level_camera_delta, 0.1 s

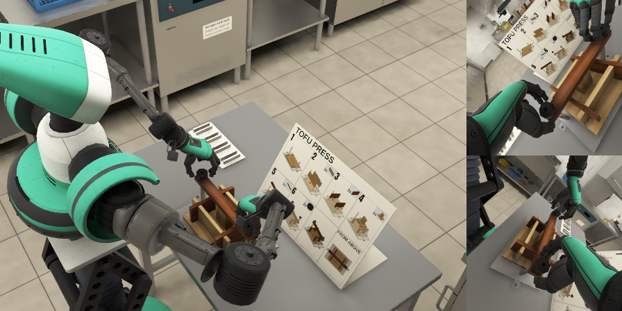R 53 1255 977, 0 100 0, -52 0 86, 45, tips 15 17 124, 24 77 126, 6 77 126, -10 40 66, -21 39 60. L -90 1255 1187, 0 100 0, -99 0 -17, 45, tips 15 -17 124, 24 -76 126, 6 -76 126, -10 -40 66, -21 -39 60. Base. Camera 1409, 0 70 71, 100 -1 0

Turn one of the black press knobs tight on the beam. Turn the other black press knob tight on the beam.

R500499501500447500501t500499500m500500500r500500499l500500500 L501500500500447500501t500500500i500500500m500500500r500500500l500500500 B500500500
